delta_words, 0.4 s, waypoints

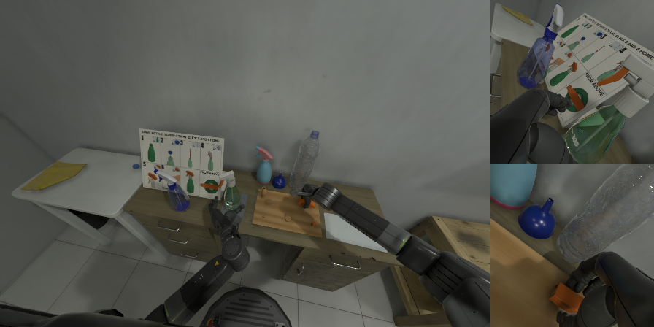R 273 653 417, 0 100 1, 17 0 99, 35, tips 15 22 125, 21 71 126, 4 71 126, -13 72 122, -27 75 109. L -69 587 367, 29 37 88, 95 0 -31, 96, tips 15 12 123, 21 -106 124, 4 -106 126, -13 -107 122, -28 -104 102. Base. Head 7 44. Camera 688, 0 70 71, 100 0 0

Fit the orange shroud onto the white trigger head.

R right 0 close 29t500510500i500488500m500489500r500489500l500492500 L right 0 tipaway 0t500500500i500500500m500499500r500501500l500500501 B500500500
